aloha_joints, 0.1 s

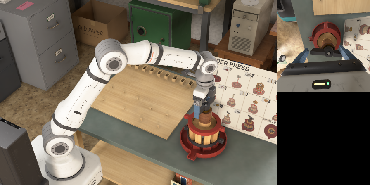R joints 43 31 82 0 67 46, 493 -405 224, 0 0 -100, 100 2 0, 106. Torso joints 447. Base. Camera -603 -826 1303, 63 42 -65, 52 -85 -5
[0.753, 0.543, 1.436, 0.001, 1.168, 0.800, 0.96, 0.447, 0.000, 0.000, 0.000]

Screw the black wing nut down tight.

[0.760, 0.551, 1.422, -0.003, 1.163, 0.788, 0.97, 0.447, 0.000, 0.000, 0.000]
